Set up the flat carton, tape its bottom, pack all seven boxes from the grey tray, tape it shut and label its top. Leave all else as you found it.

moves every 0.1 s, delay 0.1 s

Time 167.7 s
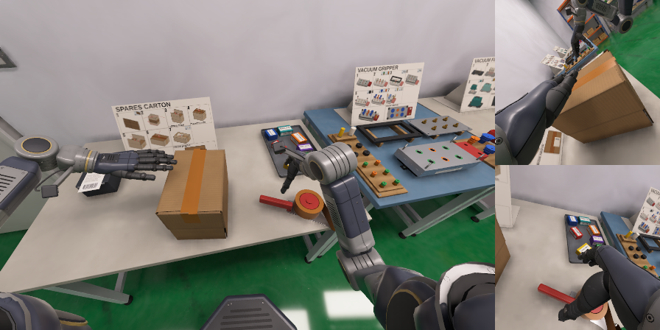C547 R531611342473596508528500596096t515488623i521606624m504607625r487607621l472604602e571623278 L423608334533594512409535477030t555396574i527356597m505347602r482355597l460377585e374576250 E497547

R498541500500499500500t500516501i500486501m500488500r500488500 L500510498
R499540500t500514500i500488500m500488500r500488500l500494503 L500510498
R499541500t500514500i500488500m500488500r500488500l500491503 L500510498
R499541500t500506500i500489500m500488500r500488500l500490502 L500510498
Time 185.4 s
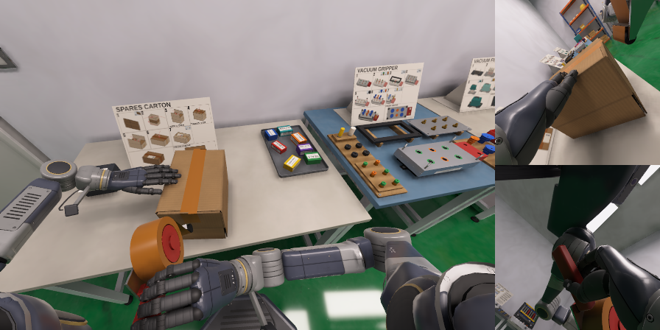C547 R463582255404502473502401483012t528534624i520566626m504556623r488556620l473559609e586612286 L422624334537592513411539477030t555396574i527356596m504346602r483356597l460377585e377586249 E497547

R500458523483501500500 Li499506507
R500466527483500500500 Lr500501501
R499470532482501500500t484531486i500485495m501495497r500499500 Lm501513512
R498476533482501500500t488530487m501490495
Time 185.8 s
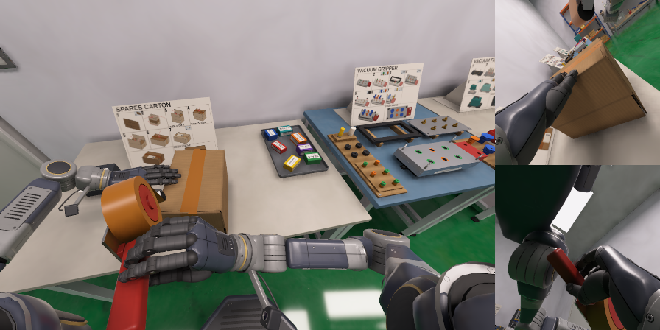C547 R462565266404497473500401511015t519532624i521564625m504560624r488557620l473559609e584614285 L422624334537592513411539477030t555396574i527356596m504347602r482355598l460377585e377586249 E497547

R499478533483501500500
R498479533483501499500i500483494m501492497
R498478533483501499500
R498478534483501500500
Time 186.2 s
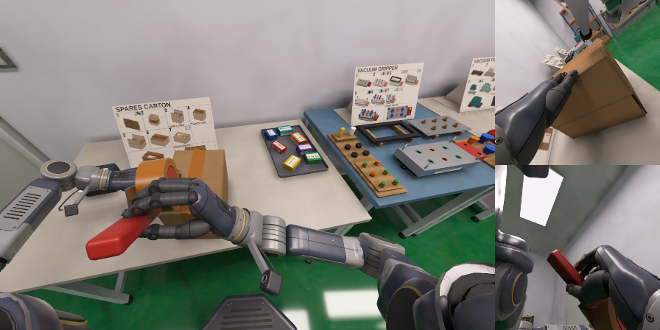C547 R461556280403491475499408538016t519530625i521564625m504558623r488555620l473559609e580617283 L422624334537592513411539477030t555396574i527356597m504347602r482355597l460377585e377586249 E497547

R499478534483501500500
R500479534483501499500
R503483535483501499500
R507489536482501500500
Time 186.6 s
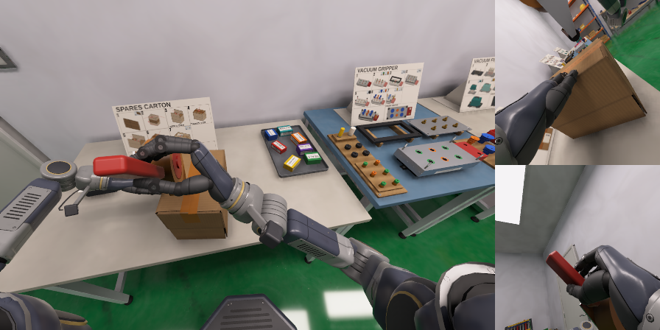C547 R461546295403487478497421561016t518530625i521563625m505559623r488556620l473559609e572622281 L422624334537592513411539477030t555396574i527356597m504347602r482355597l460377585e377586249 E497547

R510492537483501500500i500485495r500499500
R512493537483501499500
R512493537483501499500 Lr500501502
R512492537482500499500i500487496r500498499 Li499507507
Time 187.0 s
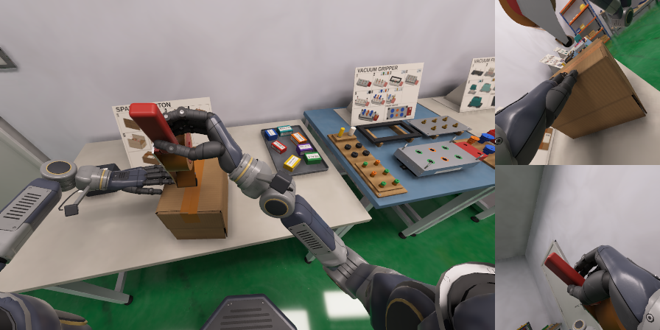C547 R465543312403483483496441581016t516530625i522563625m505559623r487557621l473559609e563626277 L422624334537592513411539477030t555396574i527356597m504347602r482355597l460377585e377586249 E497547

R512491537482500499500
R512491537483501500500 Lr499500500
R510494529487501500500
R505496513 Lm501512512
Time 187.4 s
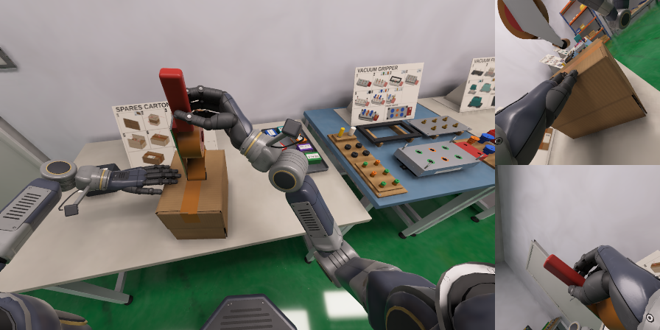C547 R470540328403480488496465594016t513530625i522562625m505560624r487558621l473559609e558624282 L422624334537592513411539477030t555396574i527357597m504347602r482355598l460377585e377586249 E497547

hold
Ri499489496m500490495r501495498
Lr501500500
R512501500499500500500 L500501499m501513513
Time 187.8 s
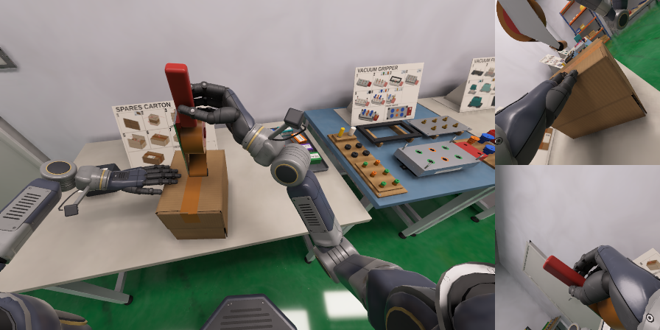C547 R470539330403480489496468595016t512530625i522562625m505560624r487559621l473559609e557623284 L422624334537592513411539477030t555396574i527356597m504346602r482355597l460377585e377586249 E497547

R533505502495500500500t496531487i499488496m500489495 L500490499r501500499
R550507503493500500500 L492478499r500501500
R555506502493500500500 L477469497m501508508e493478501
R552509501494500500500 L477469498500496502500i500496496m500501501e493479496
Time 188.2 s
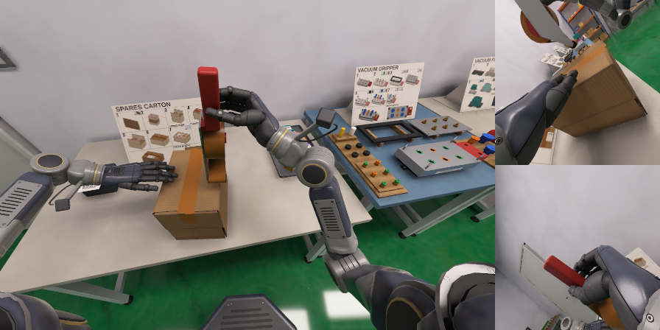C547 R486542331403480491496476597016t512530625i522562625m504560623r487559621l473559609e563625278 L419618333534593512410536477021t555396574i526363603m505358613r483355597l460377585e376583248 E497547

R549514501495500500500t498531487r501496499 L493476500500490500500i501494494m499491491
R548519502496499501500 L509483502500486499500m499489489
R548521502497499501500 L518487504500484499500m499491491
R548523503498499501500 L522488505501482498500i500499499
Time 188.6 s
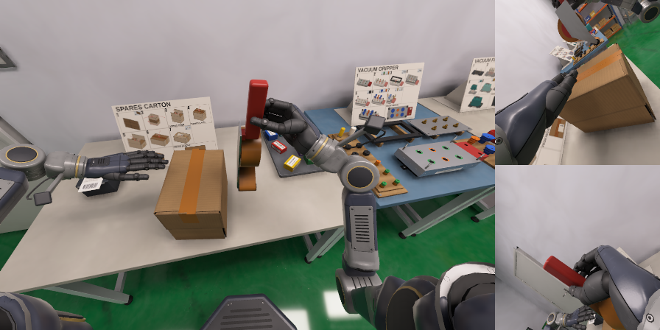C547 R507549332403478493496484599016t512530625i522562625m503560623r487559621l473559609e568629267 L417608334532593517415536463029t555396574i527357598m505349605r482356597l460377585e374578244 E497547

R548523503498499501500 L523488505501482498500m500499498e499496485
R548523503497499501500t499531487r501495498 L523488505501482498500e498490488
R548523503497499501500 L523488505501482498500e497485490
R548524503498499501500 L523489505501482498500m500501500e496480493
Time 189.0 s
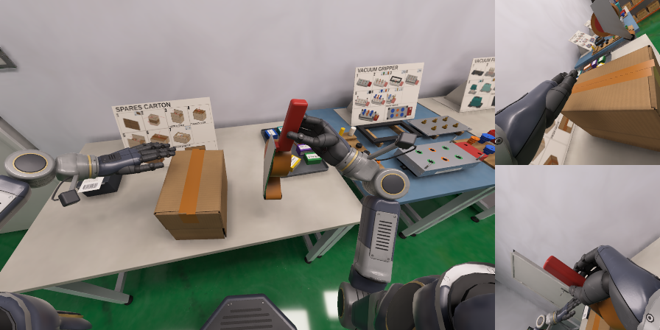C547 R527559334403477493496489599016t512530625i522562625m503560623r488559621l473559609e566631258 L427604338529592526429538441029t555396574i527357597m504349605r482356597l460377585e373576238 E497547

R547524503498499501500t500531487 L523489505501482498500m500501500e495470498
R544521503497499501500 L521489505501482498500m500497496e495457502
R539518502497499501500 L518490504501484498500e498446508
R534516501498499501500 L517491504502487498500e505429516
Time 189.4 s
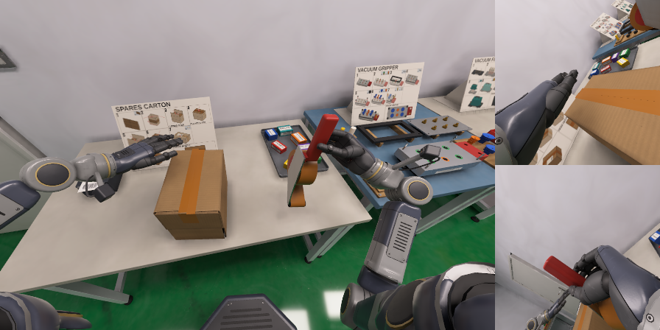C547 R547569335403475493495493600016t513530625i522562625m503560623r488559621l473559609e568631256 L435599340523592533448540425028t555396574i527357597m504351608r482356597l460377585e371562236 E497547

R529514501499500501500t501531487m501488494 L518493500501491498500e506453516
R526512501499500501500 L516494499500492498500e501501511
R523510501 L511493502501491498500e496530508
R521509501499500500500 L508493504501490498500e497535511
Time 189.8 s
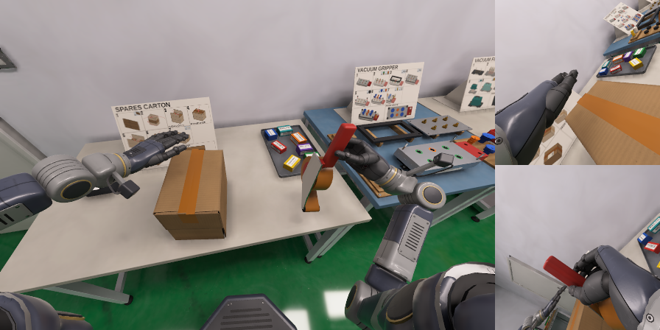C547 R560576336404474494495495600016t513530625i522562625m504560623r488559621l473559609e571630257 L442597341519591537460542418028t555396574i527357597m504350607r482356597l460377585e372546241 E497547

R526513501498500501500t502531487r500496499 L511492504501488499500e498538519
R537519502497499501500 L517490505501485499500
R532521507498499498500 L521488506501482498500
R509521516499500494500 L523488507501481498500
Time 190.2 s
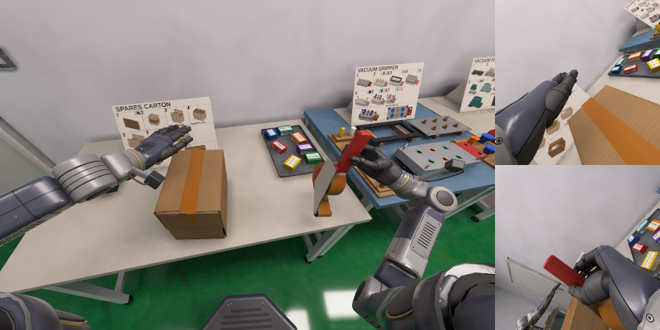C547 R573583338404473494494499600016t514530625i522562625m504560623r487558621l473559609e576628259 L448593344514590541478544413028t555396574i527357597m504350606r482356597l460377585e372561249 E497547

R485521523500500490500 L523488506501481498500
R469520526501499487500 L521488506501482498500
R462520525501499485500e501497507 L521488506501482499500e531490561
R461521521501499484500t502531488r501495498 L522488505501482499500e538485559
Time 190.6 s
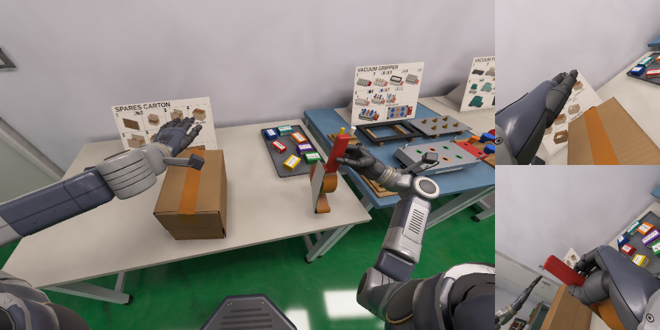C547 R566593348401489493493500600016t514530625i522562625m504560623r487558621l473559609e579626263 L457588347505589545505545411028t555396574i527357597m504350606r482356597l460377585e380567273 E497547

R462521515501499483500 L520489503500484496500
R463520509502499482500 L512493502500489491500
R464517502502499482500 L504497501500495487500
R465514496502498482500 L498499499500498484500
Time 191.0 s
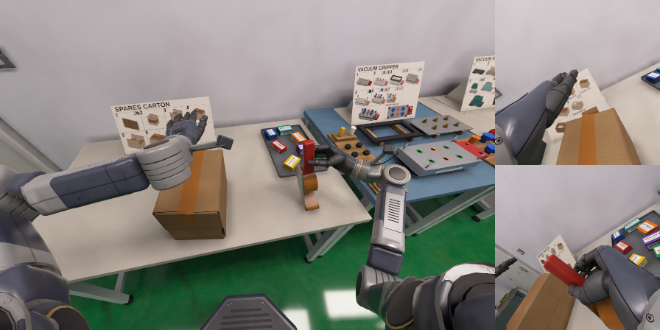C547 R549604354402515491491500600016t514530625i522562625m504560623r488558621l473559609e577626265 L464584349505589546527543414028t555396574i527357597m504350606r482356597l460377585e392564291 E497547

R468513494502498481500 L496500498501499483500e488520483
R470514493503498481500 L497500498501500482500
R473516493503498482500 L498500499501500482500
R475519492503497483500 L498501499501500482500
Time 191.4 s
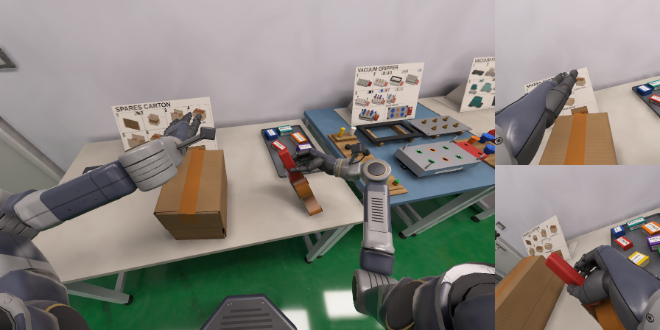C547 R536611352410542489487500599016t517531625i522564625m504560623r488557621l473559609e575627264 L464584349527584547539535415028t555396574i527357597m504350606r482356597l460377585e389574285 E497547

R476520491503497483500t499529488i499485495m501488494 L498501499501500482500
R477522490503497482500 L498500499501500482500e496526477
R479523490504496482500 L498500498501500481500
R481525490504496483500e497502495 L498501498500500481500
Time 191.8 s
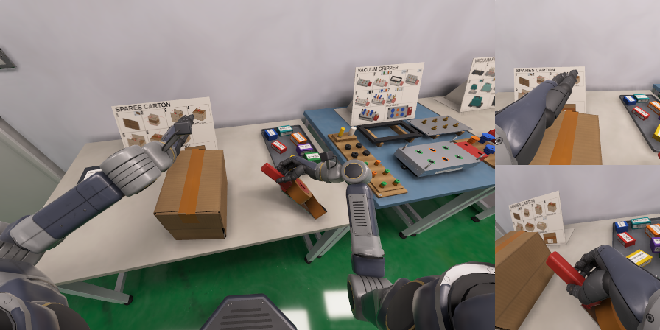C547 R526622349425565487483500598016t518531625i521565626m504560623r488556620l473559609e573628262 L464584349549573548547524415028t555396574i527357597m504350606r482356597l460377585e386586276 E497547

R486526490504496483500t497528489i499483495 L498501499500500482500
R491528490504496483500 L499502499501500482500e505525477
R495529491505496483500 L499502499501499482500
R501530492505496483500t495528489i500482494m501487494r500498499 L499501499501499482500
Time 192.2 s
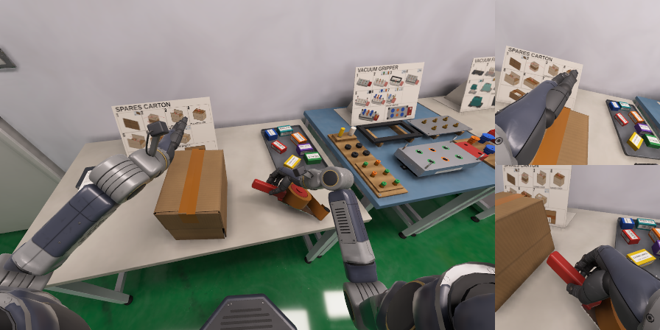C547 R521635345445583486476501597016t518532625i521565626m504560623r488555620l473559609e571630260 L464584349567556548552511415028t555396574i527357597m504350606r482356597l460377585e387597265 E497547

R509530495505497484500 L499501499501500482500
R518530501505498485500 L499502499501500482500
R520525504505499487500 L500502499500500482500e513521478
R517517504503500491500 L500502499500500482500
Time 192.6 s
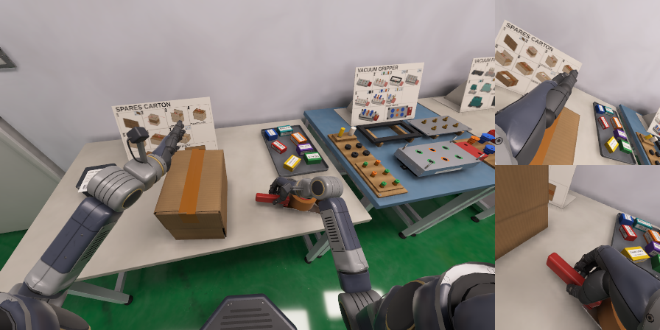C547 R527649344467594491473500596016t518530625i521564626m504558622r488555619l473559609e567631255 L464584349579535549554497416028t555396574i527357597m504350606r482356597l460377585e393609255 E497547

R511510502502500495500t496531487i499485494m501489494 L500502499501500482500
L500502498501500482500e517519481
Rt496525491i500491497m501492496r500500501 L500501498500499486500
Rm500492497 L500500499500499493500
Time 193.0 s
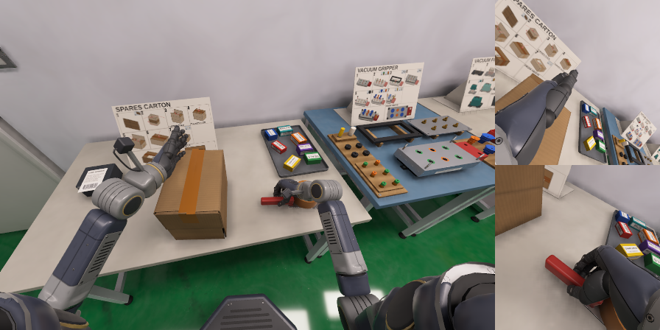C547 R531652345474596493473499596016t516529625i521562625m504558622r488555620l473559609e566632253 L464584349586513550551483416028t555396574i527357597m504350606r482356597l460377585e400617246 E497547

Rt497528490i500490497r500499500
Rt498531488i499488496m500491497r500497499
Rt498532487i499487496m501490496
Rt499517495i500493498m501495498r500499499
Rt500499500i501500500m500499500r500501500
Rt500498500i500502500m499501500r500502500l500502500
Rt500498500i500503500m499503500r500503500l500503500
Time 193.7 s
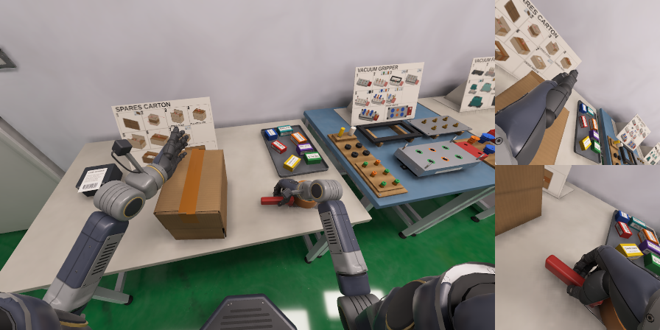C547 R531652346474596493473499596018t516528625i522563626m504559622r488556620l473559609e566632253 L464584349586510550551482416028t555396574i527357597m504350606r482356597l460377585e402619245 E497547

R500500499499500500500t499497500i500504500m500504500r500504500l500505500
Rt499492499i500507500m500510501r500512501l499512500
Rt499486499i500515500m500518502r500518501l499515501
Rt499489499i500511500m500515502r500516501l500515501
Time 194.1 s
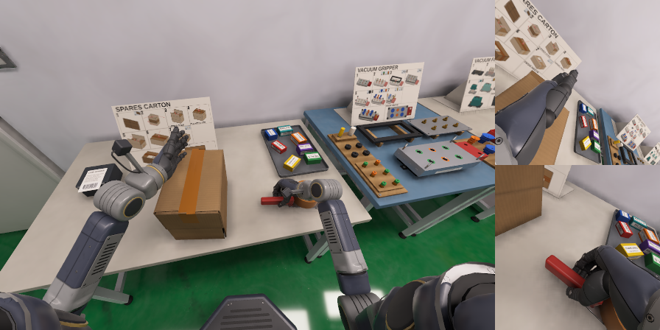C547 R531652346474596492473500596027t516524625i522568626m504564623r488562621l472565609e566632254 L464584349586510550551482416028t555396574i527357597m504350606r482356597l460377585e402619245 E497547

Rt500494500r500511500l501510500
Rt500499500i499501500m500502501
Rm500501501
hold
